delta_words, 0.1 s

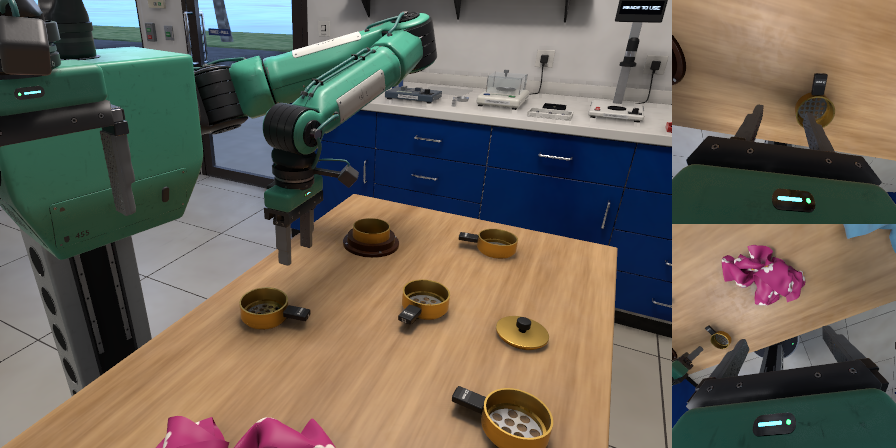R -232 169 359, 0 100 0, -66 0 -75, 110. L -67 393 728, -1 100 0, -45 0 -89, 60. Base. Camera 497, 0 43 90, 100 0 0

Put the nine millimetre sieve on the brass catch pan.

R up 1 away 1 L left 4 down 6 near 3 open 40 B500500500
